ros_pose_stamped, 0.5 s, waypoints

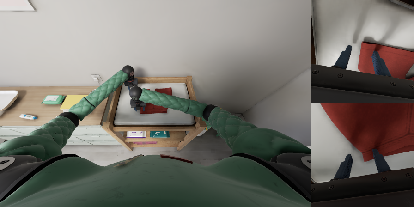R 557 123 934, 0 0 -100, 5 -100 0, 50. L 768 202 933, 0 0 -100, 5 -100 0, 50. Base. Head 0 56. Camera 136 3 1658, 55 0 -83, 0 -100 0
right_pose: {position: {x: 0.5566, y: 0.1231, z: 0.9335}, orientation: {x: -1.000, y: -0.025, z: 0.000, w: 0.001}}
right_gripper: {position: 0.0499}
left_pose: {position: {x: 0.7683, y: 0.2024, z: 0.9327}, orientation: {x: 1.000, y: 0.026, z: -0.002, w: 0.002}}
left_gripper: {position: 0.0500}
base: {forward: 0.0000, left: 0.0000, turn_left: 0.000}
head: {pan: -0.003, tilt: 0.977}

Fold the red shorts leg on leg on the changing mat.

right_pose: {position: {x: 0.5577, y: 0.1228, z: 0.9191}, orientation: {x: -1.000, y: -0.025, z: -0.001, w: 0.000}}
left_pose: {position: {x: 0.7677, y: 0.2025, z: 0.9184}, orientation: {x: 1.000, y: 0.026, z: -0.002, w: 0.002}}
